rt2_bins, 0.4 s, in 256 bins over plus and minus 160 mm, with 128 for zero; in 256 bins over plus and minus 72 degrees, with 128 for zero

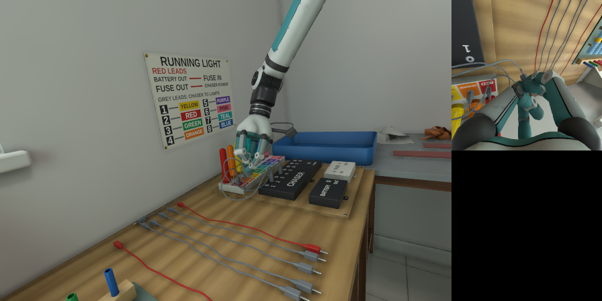R 610 13 118, 11 45 -89, 70 60 39, 19, tips 0 29 99, 9 -1 142, 11 -8 118, 0 -11 116, -13 -2 145. Base. Camera 308 489 319, 59 -77 -24, -80 -58 -13

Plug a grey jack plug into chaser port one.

0 120 76 100 112 105 150 223 128 128 128 128 128 128 128 128 128 128 128 128 128 128 128 128 128 128
